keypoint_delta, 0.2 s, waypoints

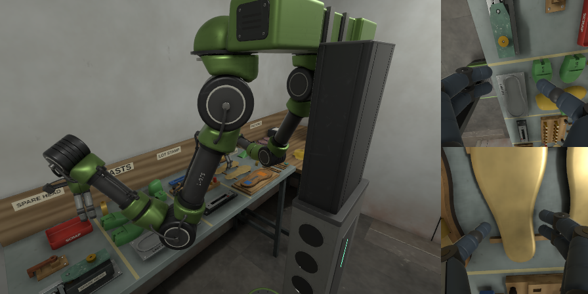R 7 653 1294, 0 100 -1, 73 0 -69, 66, tips 0 -42 146, 12 41 147, -12 41 147. L -419 434 558, 0 100 1, -53 0 85, 56, tips 0 37 135, 12 -36 136, -12 -36 136. Base. Camera 1504, -1 37 93, 100 2 0

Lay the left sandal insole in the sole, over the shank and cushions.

R499509499505500497499499505t500504500i500496500m500496500 L500500501498500502502500494t500500500i500500500m500500500 B500500500
